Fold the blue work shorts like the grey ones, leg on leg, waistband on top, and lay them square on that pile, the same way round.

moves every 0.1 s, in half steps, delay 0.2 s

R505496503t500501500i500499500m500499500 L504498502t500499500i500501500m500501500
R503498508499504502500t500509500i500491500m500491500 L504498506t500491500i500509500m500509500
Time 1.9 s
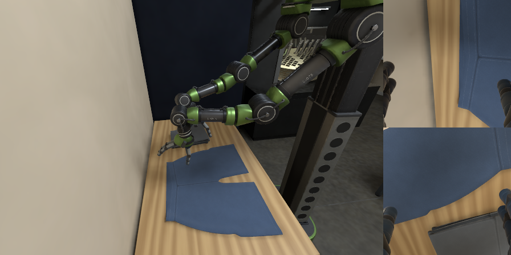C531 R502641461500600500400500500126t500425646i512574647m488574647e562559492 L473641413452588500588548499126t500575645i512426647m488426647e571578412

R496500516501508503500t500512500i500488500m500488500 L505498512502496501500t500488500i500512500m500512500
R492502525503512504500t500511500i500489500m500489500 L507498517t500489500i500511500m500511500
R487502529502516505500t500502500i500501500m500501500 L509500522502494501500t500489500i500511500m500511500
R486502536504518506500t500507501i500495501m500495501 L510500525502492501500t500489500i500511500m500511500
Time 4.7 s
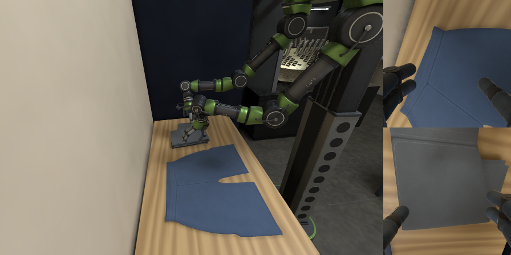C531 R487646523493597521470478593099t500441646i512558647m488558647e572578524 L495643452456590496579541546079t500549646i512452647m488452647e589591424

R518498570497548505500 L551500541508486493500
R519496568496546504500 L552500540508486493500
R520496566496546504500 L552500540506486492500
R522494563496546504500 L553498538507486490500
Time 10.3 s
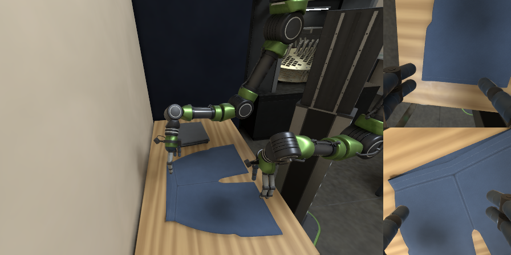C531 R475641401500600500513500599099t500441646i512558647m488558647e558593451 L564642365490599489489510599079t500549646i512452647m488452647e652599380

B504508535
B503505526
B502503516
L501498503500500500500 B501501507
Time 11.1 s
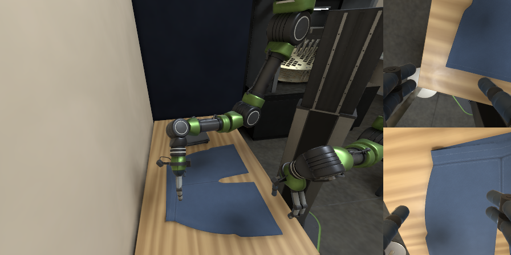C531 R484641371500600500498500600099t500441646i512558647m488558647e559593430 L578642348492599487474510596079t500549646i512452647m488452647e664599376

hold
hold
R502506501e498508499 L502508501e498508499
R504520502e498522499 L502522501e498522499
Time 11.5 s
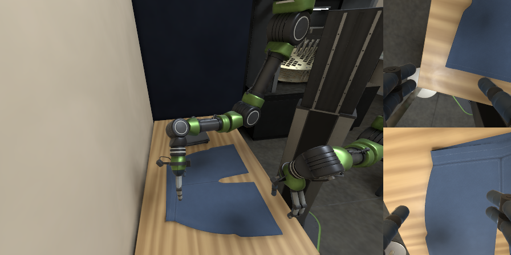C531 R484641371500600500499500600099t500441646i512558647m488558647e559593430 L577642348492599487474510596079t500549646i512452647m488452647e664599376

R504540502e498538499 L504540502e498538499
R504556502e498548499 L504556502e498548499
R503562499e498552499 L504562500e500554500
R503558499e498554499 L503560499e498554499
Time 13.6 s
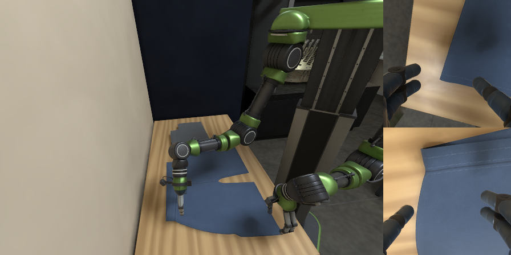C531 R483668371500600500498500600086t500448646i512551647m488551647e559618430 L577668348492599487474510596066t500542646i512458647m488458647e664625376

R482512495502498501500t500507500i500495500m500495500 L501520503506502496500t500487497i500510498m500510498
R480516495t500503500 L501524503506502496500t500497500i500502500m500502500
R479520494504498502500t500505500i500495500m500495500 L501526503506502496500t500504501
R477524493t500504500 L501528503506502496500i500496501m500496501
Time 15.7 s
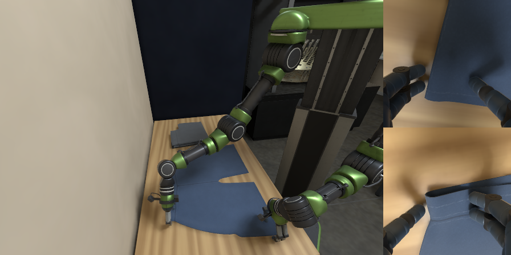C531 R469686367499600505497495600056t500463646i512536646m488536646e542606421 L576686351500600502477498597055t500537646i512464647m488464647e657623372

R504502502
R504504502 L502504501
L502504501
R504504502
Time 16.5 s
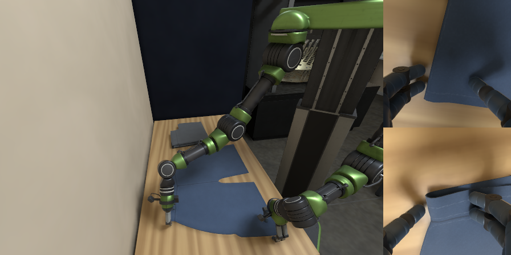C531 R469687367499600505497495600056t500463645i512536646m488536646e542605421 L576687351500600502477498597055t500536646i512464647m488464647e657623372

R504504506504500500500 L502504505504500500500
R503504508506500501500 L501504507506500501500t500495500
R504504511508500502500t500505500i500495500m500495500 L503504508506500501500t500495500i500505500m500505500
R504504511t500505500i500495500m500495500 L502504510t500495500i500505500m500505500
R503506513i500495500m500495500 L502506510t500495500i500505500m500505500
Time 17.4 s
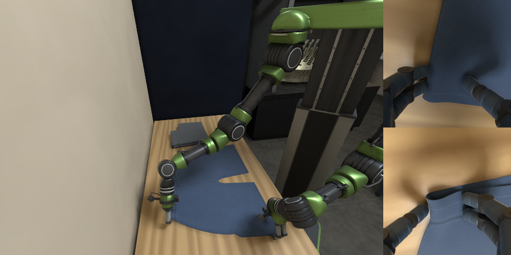C531 R469686368499600508497492600041t500468645i512526647m488527647e542605421 L576687352499600504477496597040t500527646i512470647m488469647e657623372

R503506513i500495500m500495500 L501504512t500495500i500505500m500505500
R503506513t500505500i500495500m500495500 L501504512t500495500i500505500m500505500
R503506513t500505500i500495500m500495500 L501504512t500495500i500505500m500505500
R503506513i500495500m500495500 L504504511t500495500i500505500m500505500
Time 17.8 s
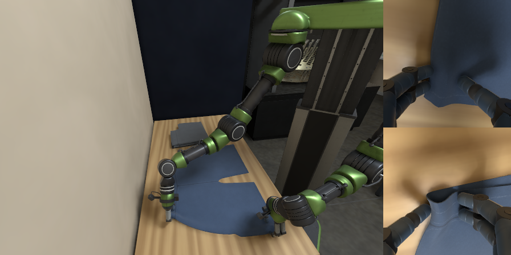C531 R469687370499600508497492600034t500470645i512521647m488522647e543606422 L576687354499600504477496597032t500522646i512475647m488472647e658623372

R503506513t500505500i500495500m500495500 L504504511t500495500i500505500m500505500
R503506513t500505500i500495500m500495500 L504504511t500495500i500505500m500505500
R503504513i500495500m500495500 L502504510t500495500i500505500m500505500
R503504513t500505500i500495500m500495500 L502504510t500495500i500505500m500505500
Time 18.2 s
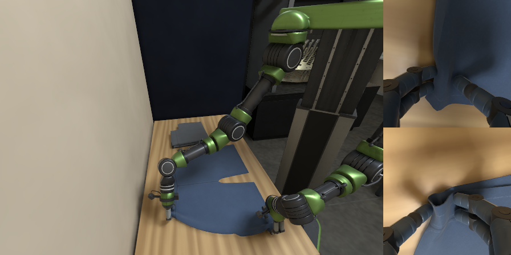C531 R468687371499600508497492600024t500474645i512515647m488516647e543607423 L576687355499600505477495597019t500515645i512481647m488477646e658623373

R504504511t500505500i500495500m500495500 L504504506t500495500i500505500m500505500
Rt500505500i500495500m500495500 Lt500495500i500505500m500505500
Rt500505500i500495500m500495500 Lt500495500i500505500m500505500
Rt500505500i500495500m500495500 Lt500501500i500506500m500505500
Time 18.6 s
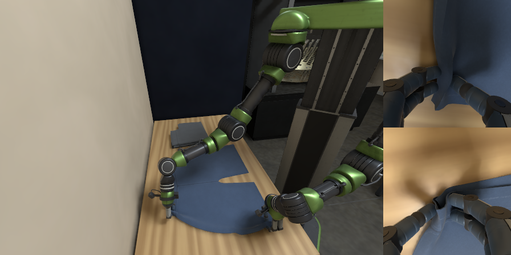C531 R468687372499600508497492600016t500478645i512510647m488511647e543607423 L575687357499600505477495597010t500510645i512485647m488482646e658623373

Rt500505500i500494500m500495500 Lt500501500i500507499m500505500
Rt500505500i500494500m500494500 Li500508499m500506500
Rt500506500i500498500m500494500 Li500508499m500506500
Rt500506499i500499499m500494499 Lm500506500
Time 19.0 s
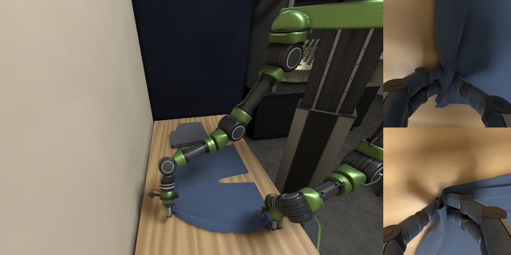C531 R468686373499600509497491600007t500482646i512506647m488506647e543607424 L575687357499600505477495597005t500510646i512488648m488487647e658623373

Rt500503499i500496499m500497499 Li500508499m500507500
Rt500511496i500489496m500490496 Li500503499m500507499
Rt500518491i500483492m500484492 Lm500508498
Rt500524487i500479489m500479489 Lt500493497i500508497m500507497
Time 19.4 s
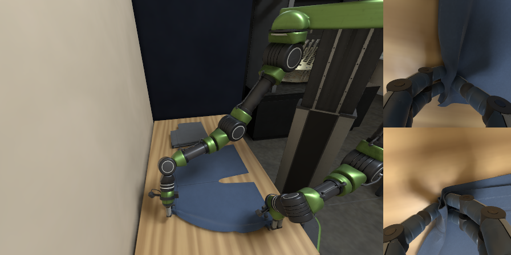C531 R468686373499600509497491600005t500484646i512507648m488505648e543607423 L575686356499600505477495597004t500512646i512491648m488491648e658623373

Rt500523488 Lt500485493i500514494m500512494
Ri500480490m500481490 Lt500478489i500520491m500518491
Lt500477487i500521489m500519490
Lt500478488i500520490
Lm500517491
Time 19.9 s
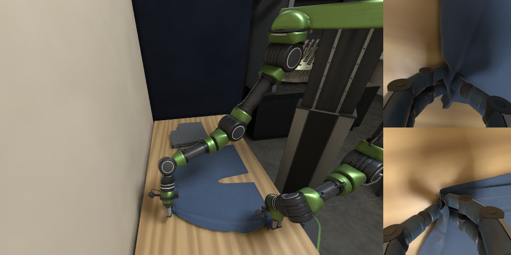C531 R468686373499600509497491600001t500486645i512505647m488504647e543607423 L575687357499600505477495597000t500511645i512492648m488494647e658623373

Lt500479489
R504502502 L504500502
R504492502 L504490502
R504484502497500501500 L504480502497500501500
R504482502496500500500 L504478502496500503500
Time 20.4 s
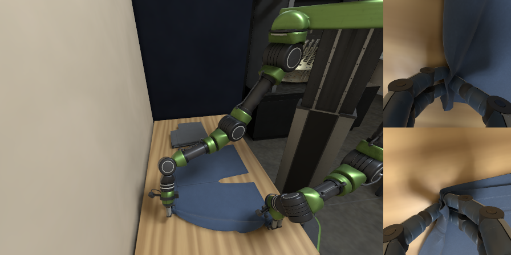C531 R468686373499600509497491600001t500486645i512505647m488504647e543607423 L575686357499600505477495597000t500510645i512494647m488495647e658623373

R503482504495500502500 L503478504496498504500
R503484504494498504500 L503478508495498506500
R504484506492500503500 L502474510493498505500
R503482508492500503500 L502468514492498507500
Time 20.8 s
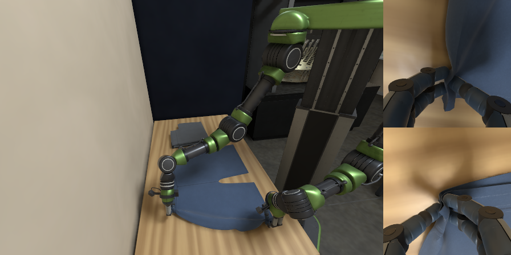C531 R468684373498600507497493600000t500487645i512504647m488503647e545609425 L575683357497600503477496597000t500509645i512494647m488495647e660624374

R501478512492500503500 L500460518492496507500
R500474513492500503500 L502454523491496509500
R500470518489500504500 L501448530489496508500
R500466522489500504500 L500440536489498508500
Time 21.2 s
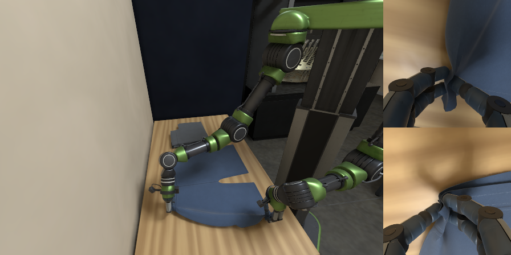C531 R468682374497600503497497600000t500487645i512503647m488503647e547611427 L575679359494600499476499597000t500509645i512494647m488495647e662625376

R501464525489500504500 L498434544489498508500
R499460529489500504500 L499430551490498511500
R499458533488500505500 L496428556490496511500
R500458536488500505500 L497426563490496511500
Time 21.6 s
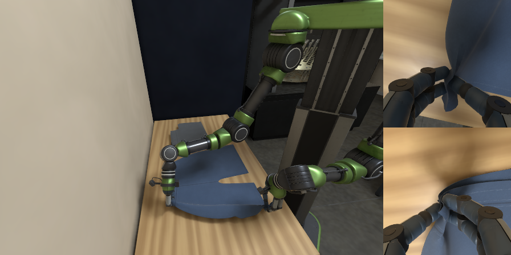C531 R468677377495600497497503600000t500487645i512503647m488503647e550614430 L575670364490599493474504596000t500509645i512494647m488495647e666626379

R500456540488500505500 L496424570488496510500
R499456542489500504500 L496424574488498510500
R497456546489500504500 L494424578490498511500
R497458546487500503500 L495428580490498511500
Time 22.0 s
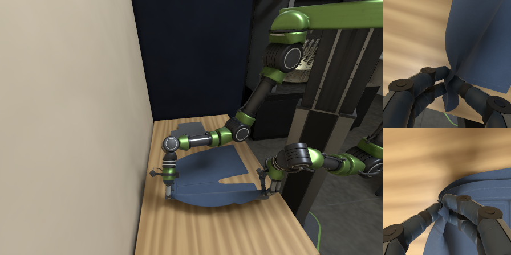C531 R467670383492599490497510599000t500487645i512503647m488502647e553616435 L573656375484598486471509595000t500509645i512494647m488495647e668627383

R496462547487502503500 L494430582490498511500
R497464546489502504500 L494436582490498511500
R497466546489502504500 L495440580490498511500
R498468544489500504500 L495446576490498511500
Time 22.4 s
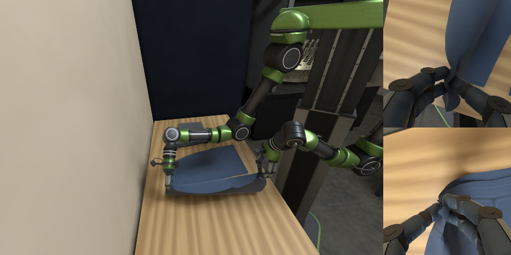C531 R467664390491598484497516599000t500487645i512503647m488502647e554618439 L572646386479596480470513594000t500509645i512494647m488495647e667627386

R499472542489500504500 L496452574491500509500
R497474541491500504500 L496458570493500510500
R499478538491502504500 L496462565493500510500
R499480533492502503500 L498468557494500508500
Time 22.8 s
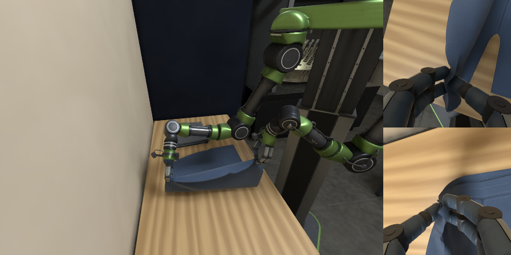C531 R466658398489597477497523597000t500487645i512503647m488502647e556619443 L570636400473593474468517593000t500509645i512495647m488495647e665626389

R501484530492502503500 L499474551495500506500
R501486525 L500478545495500506500
R500490522495500502500 L499482538495500506500
R500492518 L500486531
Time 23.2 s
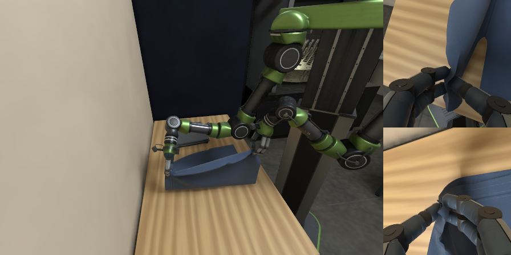C531 R465656402487595473497527596000t500487645i512502647m488502647e557620446 L569631409470591471467519593000t500509645i512495647m488495647e662626393

R500494513496500503500 L501490525498500504500
R501494507497500501500
L503496508499500502500
hold
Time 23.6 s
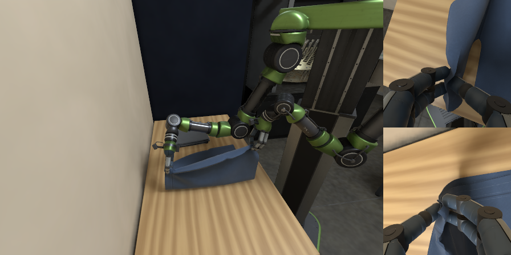C531 R465655406486595471497529596000t500487645i512502647m488502647e557620447 L569629415467589468467521592000t500509645i512495647m488495647e661625395

hold
hold
hold
hold
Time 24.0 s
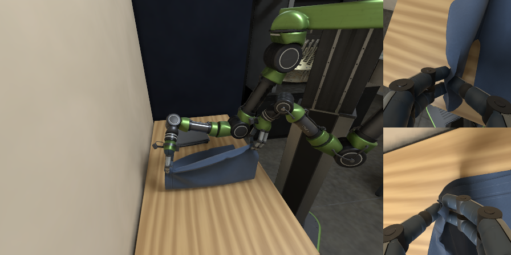C531 R464654406486594470497530595000t500487645i512502647m488502647e557620447 L569629415467589468467521592000t500509645i512495647m488495647e661625395

hold
hold
hold
hold
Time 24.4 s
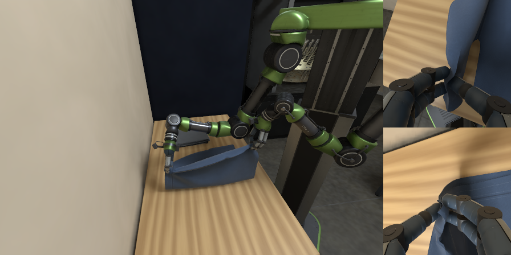C531 R464654406486594470497530595000t500487645i512502647m488502647e557620447 L568629415467589468467521592000t500509645i512495647m488495647e661625395

hold
hold
hold
hold
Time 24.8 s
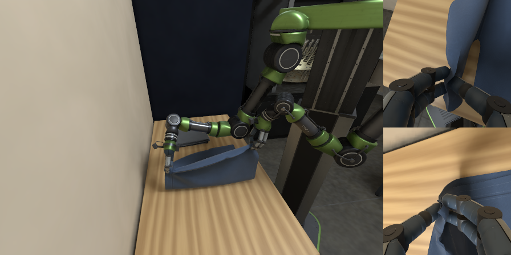C531 R464654406486594470497530595000t500487645i512502647m488502647e557620447 L568629415467589468467521592000t500509645i512495647m488495647e661625395

L504498500
R503498499 L504498497 B499499500
R504498497 L504498496
R504498496 L504498496 B498498500
R504498493 L504498493 B497498501
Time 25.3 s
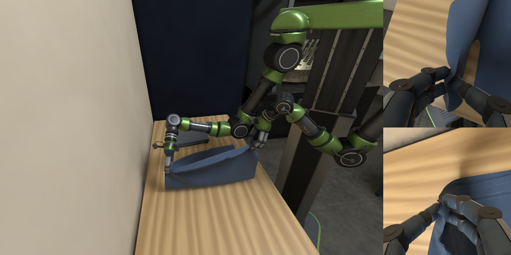C531 R464654406486594470497530595000t500487645i512502647m488502647e557620447 L569629415467589468467521592000t500509645i512495647m488495647e661625396

R503498490 L505498491 B497497501
R503496490 L505498489 B496497500
R502496487 L505498487 B495496500
R503498486 L505498485 B495496501
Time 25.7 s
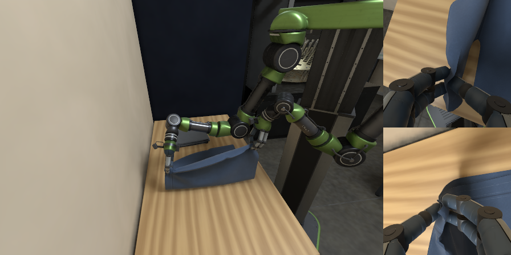C531 R465654406486594470497530595000t500487645i512502647m488502647e557620448 L568629415467589468466521592000t500509645i512495647m488495647e661625397

R504498484 L506498483 B495495501
R505498480500502500500 L505498480 B494495501
R505498480 L505498478 B493494501
R506496479 L505498478 B492494501
